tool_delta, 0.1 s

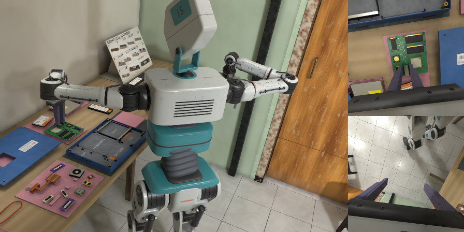R 372 919 1726, 0 100 0, -97 0 23, 128. L -470 1048 1587, 0 100 0, -41 0 -91, 24. Base. Camera 1094, 6 51 86, 99 -12 0

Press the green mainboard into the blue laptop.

L500500508 B500500500
